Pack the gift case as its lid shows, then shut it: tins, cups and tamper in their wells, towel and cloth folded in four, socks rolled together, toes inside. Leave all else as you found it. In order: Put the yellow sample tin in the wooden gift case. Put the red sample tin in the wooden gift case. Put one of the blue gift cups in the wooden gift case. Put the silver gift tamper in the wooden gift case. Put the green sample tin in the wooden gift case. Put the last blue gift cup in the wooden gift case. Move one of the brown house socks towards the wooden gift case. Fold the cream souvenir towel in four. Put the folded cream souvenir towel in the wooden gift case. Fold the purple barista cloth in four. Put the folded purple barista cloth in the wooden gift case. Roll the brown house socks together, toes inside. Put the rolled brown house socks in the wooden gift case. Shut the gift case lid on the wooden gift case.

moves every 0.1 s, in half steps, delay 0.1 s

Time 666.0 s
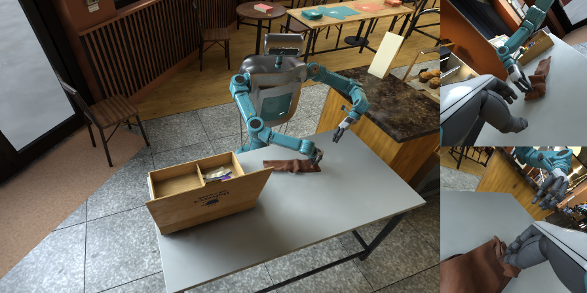C544 R631781502510599505587489548000t515538625i522550626m504543624e546730519 L664758525479595478565531569045t515483624i521423625m504423625e710733618

R486502493516500472500
R485502491515500472500
R483502490515500472500
R486504493516500472500
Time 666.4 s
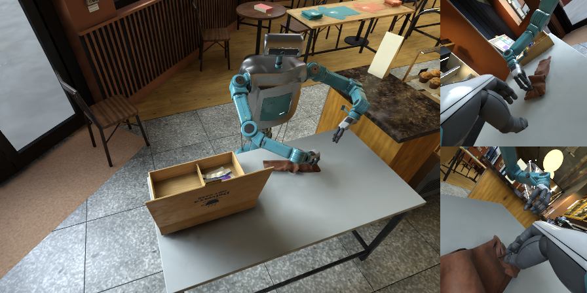C544 R628781501530594516582466545000t515538625i522550626m504543624e539738520 L664758525479595478565531569045t515483624i521423625m504423625e710733618

R486506493515500472500
R489508494513500475500
R494504496509500485500
Re497498499
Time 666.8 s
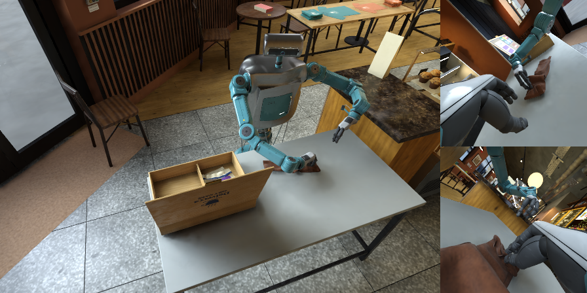C544 R626782499547584526574446540000t515538625i522550626m504542623e538744523 L664758525479595478565531569045t515483624i521423625m504423625e710733618

R501500502
hold
L500500500
R497506497504500490500
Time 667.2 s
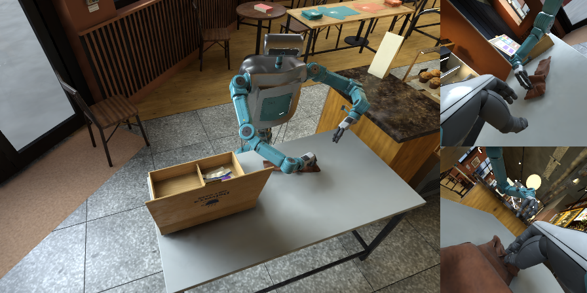C544 R626782500548584526573445540000t515538625i522550626m504542623e537744522 L664758525479595478565531569045t515483624i521423625m504423625e710733618

R491510495511500480500
R492514497511500480500
R495514498508500484500
R497512499504500490500
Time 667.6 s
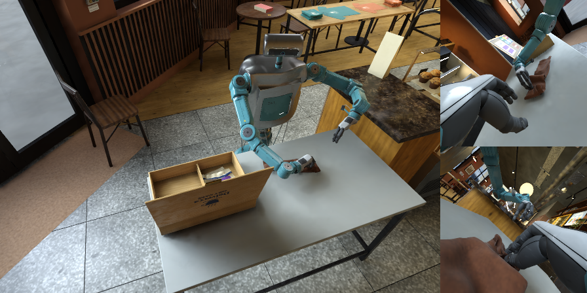C544 R625784499558576531566434536000t515538625i522550626m504542623e540746524 L664758525479595478565531569045t515483624i521423625m504423625e710733618

R499510498503500497500
R500506500
hold
hold
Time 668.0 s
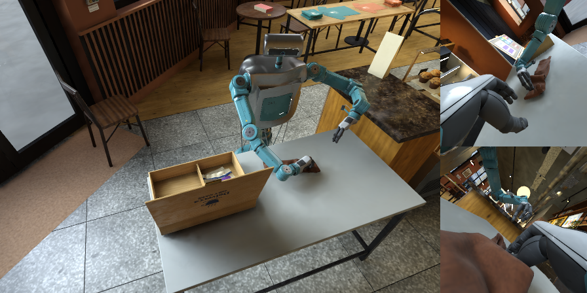C544 R625785499560573533564432535000t515538625i522550626m504542623e543746525 L664758525479595478565531569045t515483624i521423625m504423625e710733618

hold
hold
R500500500493500514500t502517494i498489496m500501500
R500500500485500528500t501507497i499498498m500508501
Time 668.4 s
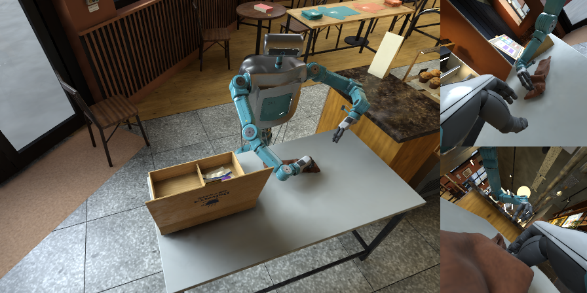C544 R625785499559574532565433535000t515538625i522550626m504542623e543747525 L664758525479595478565531569045t515483624i521423625m504423625e710733618

R500500500481500532500t500497499i499508500m499516503
R500502500481500532500t500494499i499510499m500514501
R500502500481500534500t501492500i499513499m501515501
R502500499483500533500t501492501i500511499m501512500
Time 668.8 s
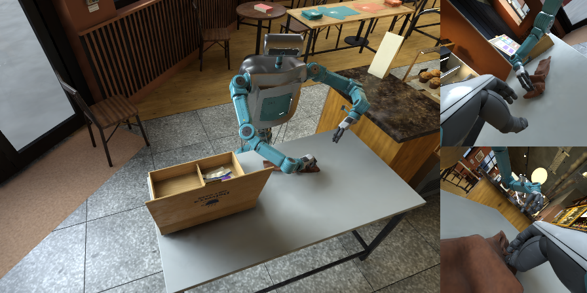C544 R625786499539589521578455543005t515536623i521557625m504557625e537744522 L664758525479595478565531569045t515483624i521423625m504423625e710733618

R504500500483500533500t501492501m501507500e507460484
R506500504481500534500t500493501i500500501m500501500
R506498504481500534500t500497501i500501500m499500500
R506498504482500531500t500507499i500497499m500498500
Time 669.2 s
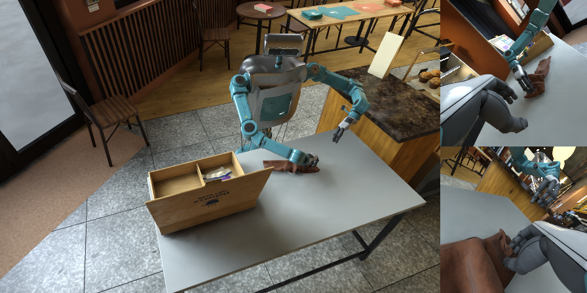C544 R625786498516598508586482547019t516531624i521565625m505565625e539736519 L664758525479595478565531569045t515483624i521423625m504423625e710733618

R506496504482500531500t501515497i500494498m500497499
R506496504484500530500t501516495i500492498m500496499
R504496500489500520500
R502498499t500506498m500498500
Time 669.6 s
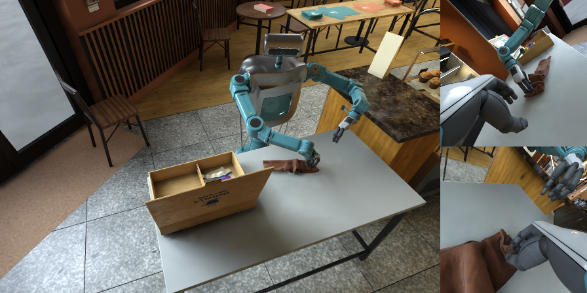C544 R625785499494600497588507548002t516543621i521560624m504561624e545729518 L664758525479595478565531569045t515483624i521423625m504423625e710733618

Rt500502500
Rt500501500i500498500
Rt500500501m500501500
R497490499499500503500t500496501i500501500m500502500
R492480497497500508500t499488502i500505501m500506501
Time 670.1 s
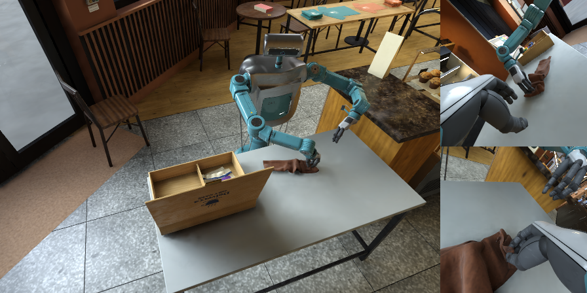C544 R625785499492600495588509548002t516543622i521561624m504560624e546728518 L664758525479595478565531569045t515483624i521423625m504423625e710733618

R495472498495500509500t499483502i500508501m500508501
R500468500497500508500i500507501m500507501
R508468503496500506500
R516474508498500505500
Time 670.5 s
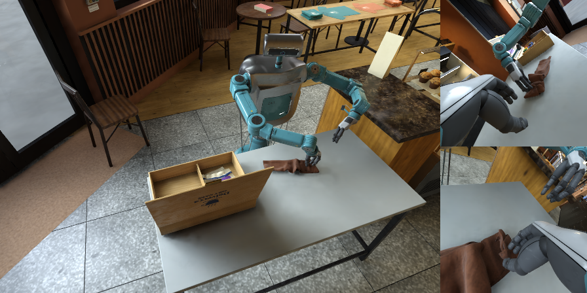C544 R624780498488599493587514547022t515530624i521566625m504567625e547724517 L664758525479595478565531569045t515483624i521423625m504423625e710733618

R525484513
R533492517
R535498518e533490512
R535502516
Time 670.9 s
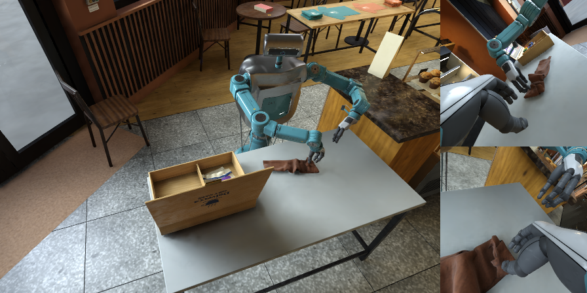C544 R629776501485598492587517547029t515525624i521569625m504569625e552721518 L664758525479595478565531569045t515483624i521423625m504423625e710733618

R526506511
R518510508
R510506504
R505502502
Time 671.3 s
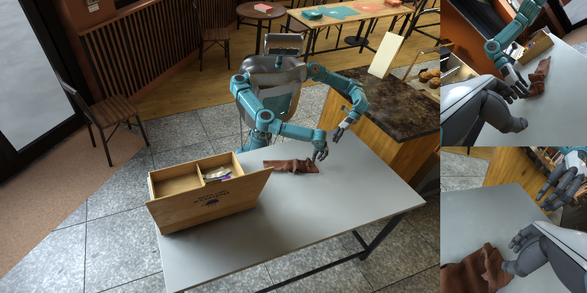C544 R635777503485598492587517547029t515525624i521569625m504569625e558721521 L664758525479595478565531569045t515483624i521423625m504423625e710733618

hold
hold
R492510506500514500500
R485518511500526500500
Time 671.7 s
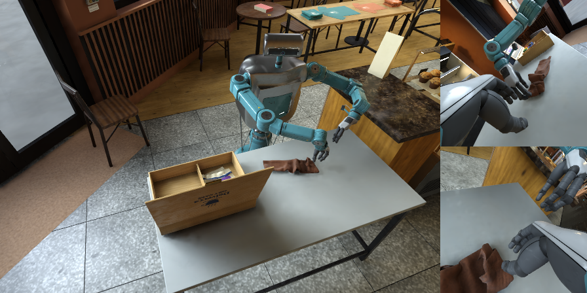C544 R635777503485599492587517547029t515525624i521569625m504569625e558721521 L664758525479595478565531569045t515483624i521423625m504423625e710733618

R488524507500530500500
R496526500500528500500
R501526497501524497500
R500522496500520496500
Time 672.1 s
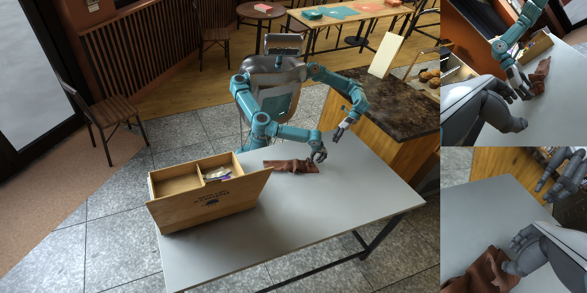C544 R633781505483598495593517531029t515525624i521569625m504569625e552723519 L664758525479595478565531569045t515483624i521423625m504423625e710733618

R498520496500512496500
R499516498500504496500
R500508500501500497500
hold
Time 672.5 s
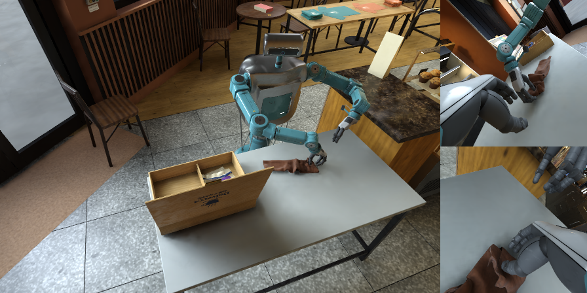C544 R633786504486599497597514519029t515525624i521569625m504569625e549726519 L664758525479595478565531569045t515483624i521423625m504423625e710733618

R500502500
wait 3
R497502499t500506500i500495500m500495500
R496502500499500503500
R495502498i500495500m500495500
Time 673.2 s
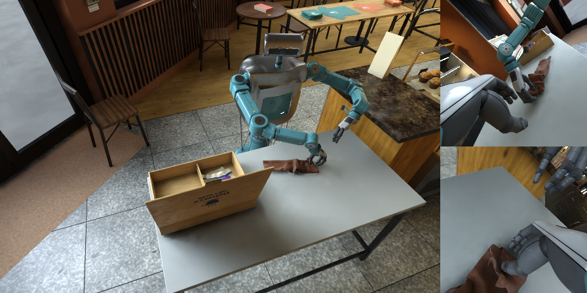C544 R633786504486599497597514520028t515525624i521568625m504568625e549726519 L664758525479595478565531569045t515483624i521423625m504423625e710733618

R496502500499500503500t500505500i500495500m500495500
R495502498499500503500t500505500i500495500m500495500
R493502499t500505500i500495500m500495500
R493500499t500506500i500495500m500495500
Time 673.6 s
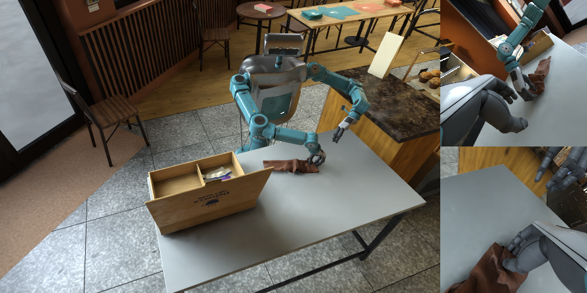C544 R632786504484599496597517520016t515531625i521561626m504562625e549726518 L664758525479595478565531569045t515483624i521423625m504423625e710733618

R493500499501500497500t500506500i500494500m500495500
R493500499503500492500t500506500i500494500m500495500e480500493
R492500497504500488500t500506500i500494500m500494500
R492500497503500486500t500507499i500493499m500494499
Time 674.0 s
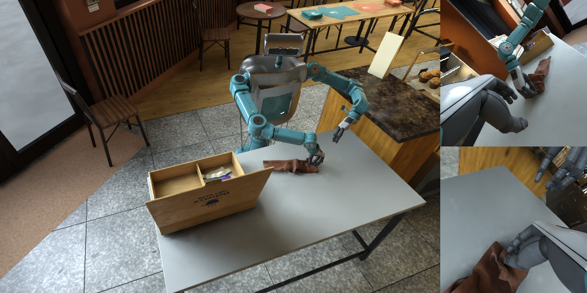C544 R630786504486599497597514520004t515536625i521555626m504556626e547726517 L664758525479595478565531569045t515483624i521423625m504423625e710733618

R493500499503500486500t500508499i500493498m500494499
R495502498503500486500t500506499m500494499
R497502497503500486500t500507498i499495498m500498499
R497502499503500490500t501514495i498490496m500495497
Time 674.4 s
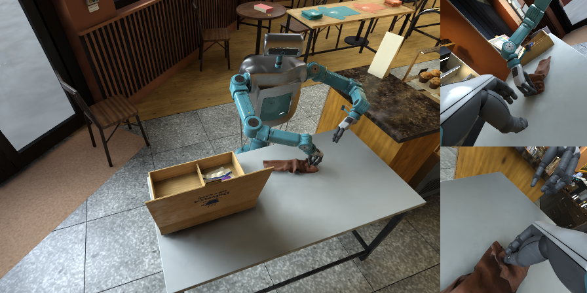C544 R629785503496600499598504520000t515538626i522552626m504552626e541728516 L664758525479595478565531569045t515483624i521423625m504423625e710733619

Rt502521492i498486495m501493496
Rt502523491i498484494m501492496
hold
hold
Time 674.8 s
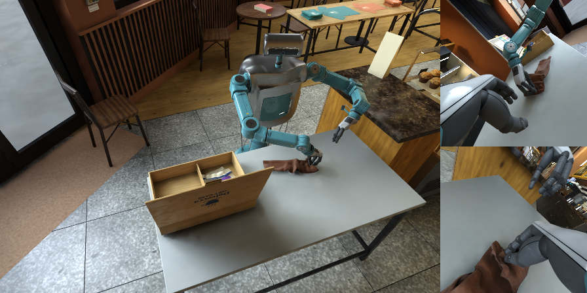C544 R629785503500600500598500520000t515539625i523551626m504551626e538729516 L664758525479595478565531569045t515483624i521423625m504423625e710733618

hold
Ri495490495
R502500499
R500494500501500493500i495489495
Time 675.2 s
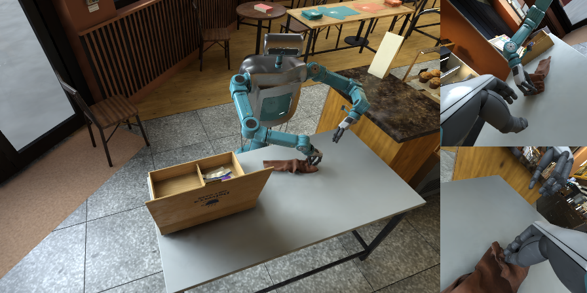C544 R629785504500600500598500520000t514540625i524548625m504551626e538729516 L664758525479595478565531569045t515483624i521423625m504423625e710733618

R500488500503500486500
R500484500505500476500
R502482499507500469500i499486494
R502480499508500466500
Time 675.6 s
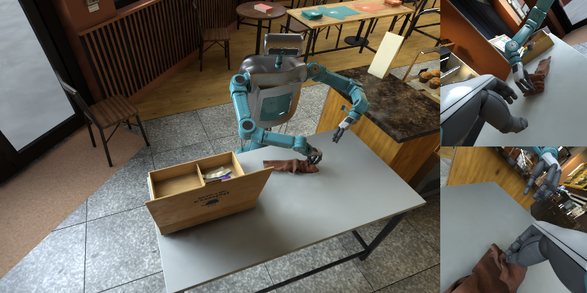C544 R630783504513599502597487520000t512540625i520549625m504552626e534732517 L664758525479595478565531569045t515483624i521423625m504423625e710733618

R503480501507500465500
R504484500508500462500
R504488500508500462500
R503490501509500464500
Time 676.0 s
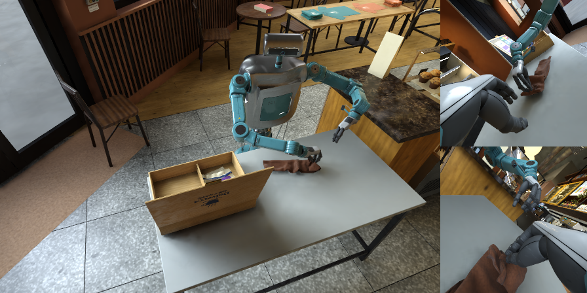C544 R631779504535593507591464519000t512540625i521549625m504552626e527740519 L664758525479595478565531569045t515483624i521423625m504423625e710733618

R500494500507500465500
R500498500506500463500
R500502500508500462500e501552539
R497504499509500464500
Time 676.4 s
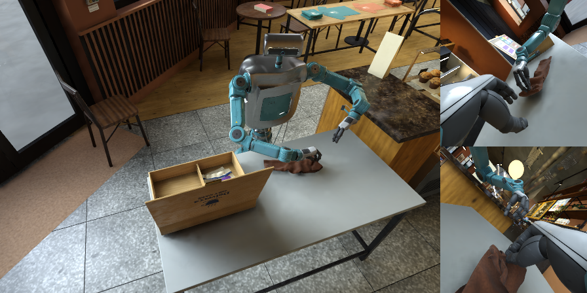C544 R633777504559580512578440516000t512540625i521549625m504552626e524752526 L664758525479595478565531569045t515483624i521423625m504423625e710733619

R497504499507500465500
R496506500506500467500
R497506499505500474500
R500502500503500486500
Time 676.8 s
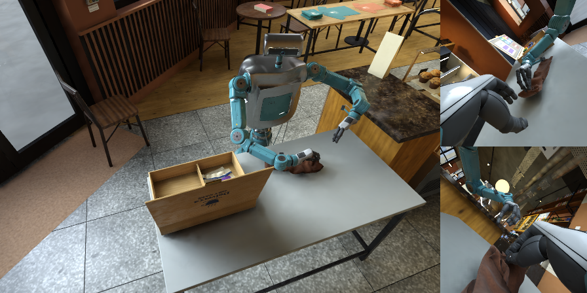C544 R633777504578561516560421512000t512540625i520549625m504552626e527761535 L664758525479595478565531569045t515483624i521423625m504423625e710733618

hold
R500500500
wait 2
R498500501
R493500499
R488502496
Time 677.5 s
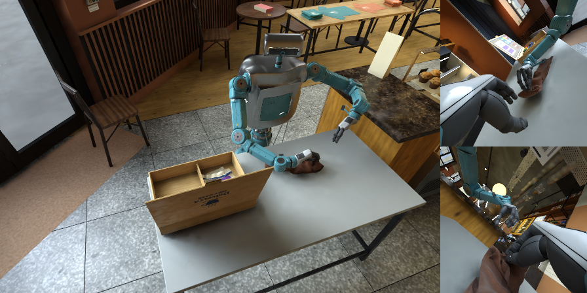C544 R633777504581556517555417511000t512540625i520549625m504552626e529763537 L664758525479595478565531569045t515483624i521423625m504423625e710733618

R483506496499500503500
R484508498500500504500
R484510498499500507500
R483512496499500507500
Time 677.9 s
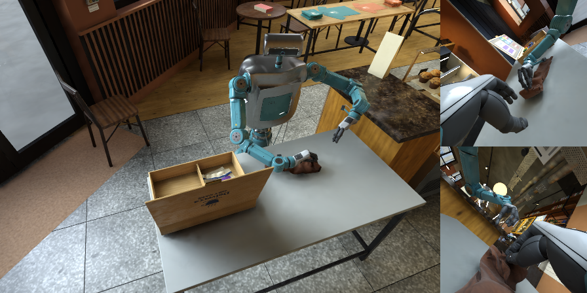C544 R630778503581557517556418512000t512540625i520549625m504552626e526763536 L664758525479595478565531569045t515483624i521423625m504423625e710733618

R485514495497500508500
R488514498497500510500
R488512498498500512500
R490512497499500513500
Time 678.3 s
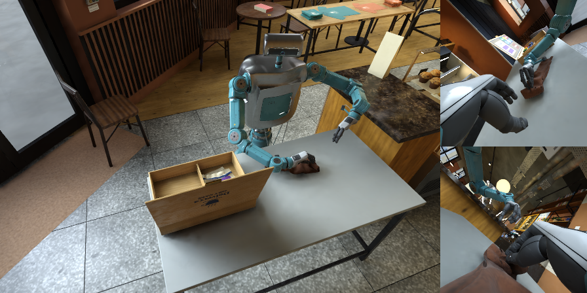C544 R626781503577562515561422513000t512540625i520549625m504552626e523762536 L664758525479595478565531569045t515483624i521423625m504423625e710733618

R492510497497500514500
R493510499496500512500
R496506500499500507500
hold
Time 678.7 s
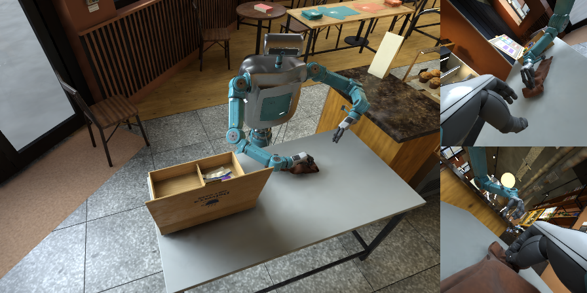C544 R624783502570570514568428514000t512540625i520549625m504552626e521760534 L664758525479595478565531569045t515483624i521423625m504423625e710733618

hold
hold
R498500501497500514500i499487495e488478481
R497500499494500528500t504512495i500495498m500498498
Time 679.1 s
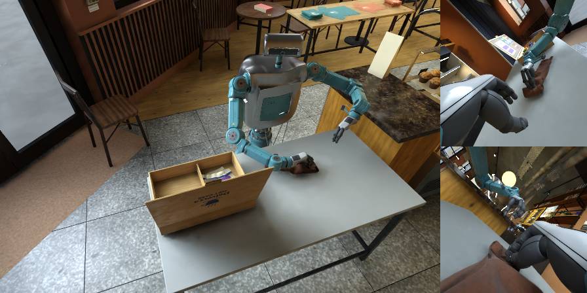C544 R624784502569571514570430514000t512540625i521549625m504552626e520760534 L664758525479595478565531569045t515483624i521423625m504423625e710733618

R497500499492500534500t503495499i501513502m500510499
R498500501493500535500t502484500i500521501m500517500
R498498501494500537500t503481500i500523500m500518500
R497498499492500538500t501483500
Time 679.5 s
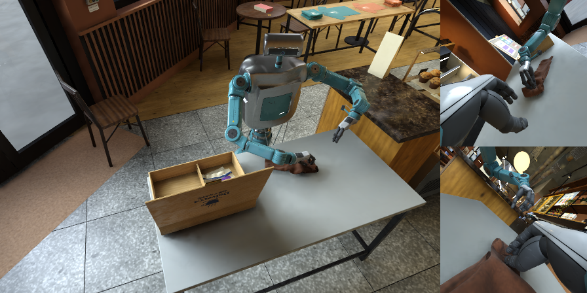C544 R623784502549587510585450517015t515533624i521561627m504564626e518751526 L664758525479595478565531569045t515483624i521423625m504423625e710733618

R497496499491500536500t501488500m500504500
R500492500493500535500t500491500i500502500m500501500
R503486501494500537500e531440470
R503478501494500537500t499500500i500499500e539438473
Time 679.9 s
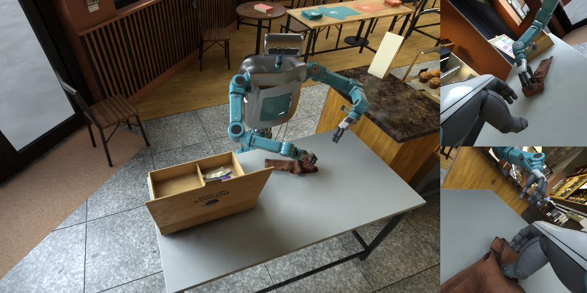C544 R621783502523597505595476519039t515518624i521572625m504572626e521739519 L664758525479595478565531569045t515483624i521423625m504423625e710733618

R507472501494500537500t500504500e545440479
R514470503493500535500t500505500
R528474506492500534500
R541478509494500533500
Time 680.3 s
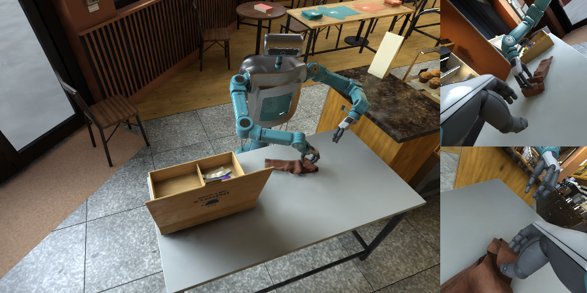C544 R622778502496600499598504520035t515521624i521571625m504572625e531727515 L664758525479595478565531569045t515483624i521423625m504423625e710733618

R548488511494500528500
R547498509495500524500
R538506508495500519500
R526510506495500515500
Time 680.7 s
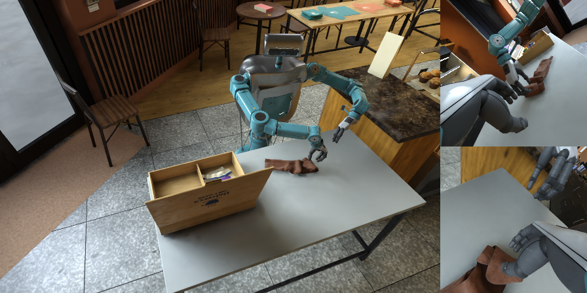C544 R631776504476597496595524519034t515522624i521571625m504572625e550720517 L664758525479595478565531569045t515483624i521423625m504423625e710733618

R514508503
hold
R500500500500498500500
hold
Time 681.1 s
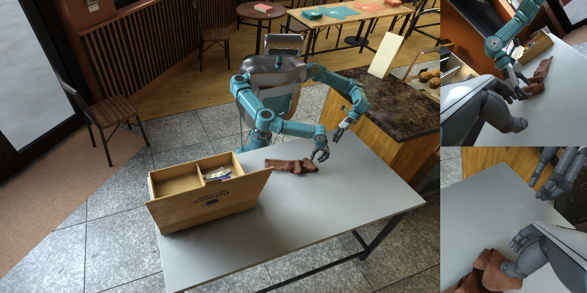C544 R634777504471596494594529519034t515522624i521571625m504572625e557719520 L664758525479595478565531569045t515483624i521423625m504423625e710733618

R500500500500500500500
hold
R497508497501500497500
R496518495500500496500
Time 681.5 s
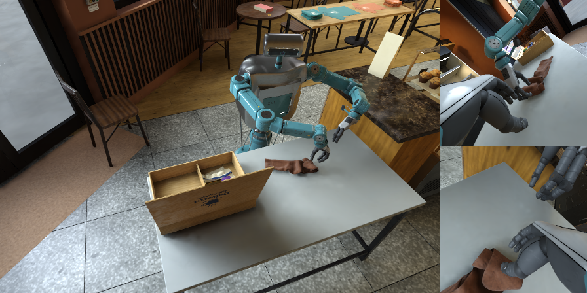C544 R633777504472596494594529519034t515522624i521571625m504572625e557719520 L664758525479595478565531569045t515483624i521423625m504423625e710733618

R497524497501500493500
R498524496501500493500
R498524496501500493500
R499522498501500493500
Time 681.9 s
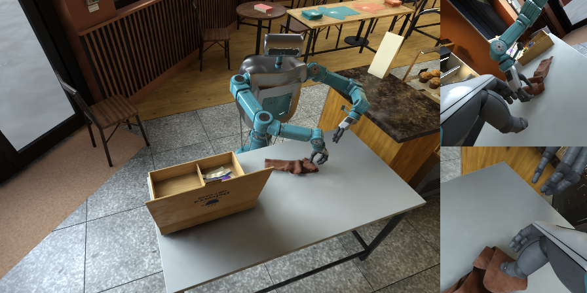C544 R633782503476597495595524520034t515522624i521571625m504572625e555722520 L664758525479595478565531569045t515483624i521423625m504423625e710733618

R499520498503500490500
R497514499504500488500
R498508501
hold
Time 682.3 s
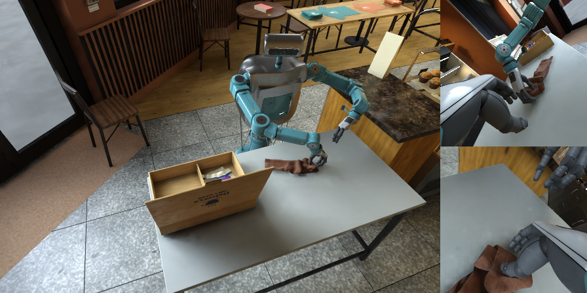C544 R633786503483599497596517520034t515522624i521571625m504572625e552726519 L664758525479595478565531569045t515483624i521423625m504423625e710733618

hold
hold
R500502500499500498500
Rt500504500i500495500m500495500
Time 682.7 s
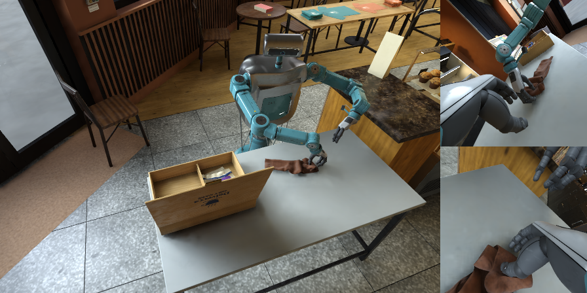C544 R633786503483599497596517520035t515522624i521571625m504572625e551726519 L664758525479595478565531569045t515483624i521423625m504423625e710733618

R497504499501500502500
R495504498500500504500t500504500i500495500m500494500
R495502498498500505500t500504500i500495500m500494500e502490499
R493502499498500505500t500504500i500495500m500494500e504488498
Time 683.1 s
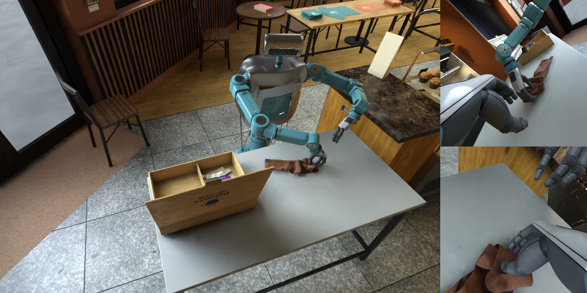C544 R632786503482598496596519520026t515525624i521566625m504566626e551726519 L664758525479595478565531569045t515483624i521423625m504423625e710733618

R493502499499500507500t500504500i500495500m500494500
Rt500504500i500494500m500494500
R495502498500500504500t500504500i500494500m500494500
R493500499t500504500i500494499m500494499
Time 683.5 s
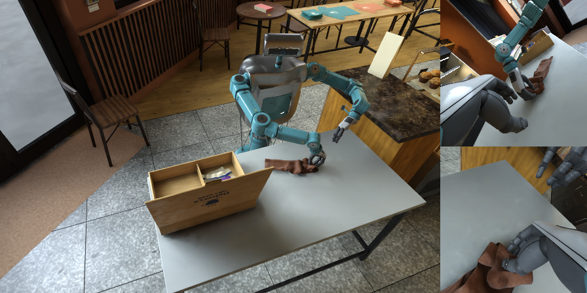C544 R631786503478597495595522520015t515529624i521559626m504559626e552724519 L664758525479595478565531569045t515483624i521423625m504423625e710733618

R491500499501500497500t500504500i500494499m500494499
R490498497502500488500t500504500i500495500m500494499
R490498497503500481500t500504500i500496500m500495500 L500500500
R490500497504500479500t499505500i500495500m500494500
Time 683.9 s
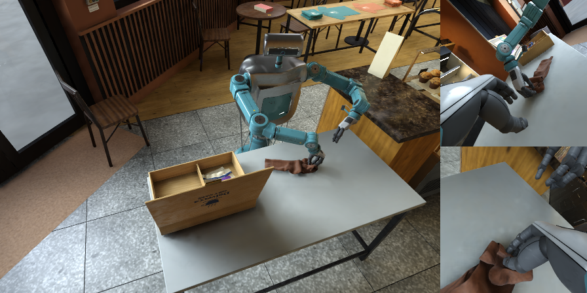C544 R630786502482598496596518520005t516533624i521554626m504553626e549725518 L664758525479595478565531569045t515483624i521423625m504423625e710733618

R492500497505500481500t499506500i500494499m500494500
R495500498506500482500t499506500
R496500500504500483500t500506499m501496498
R496502500502500488500t500514495i499491496m501493496
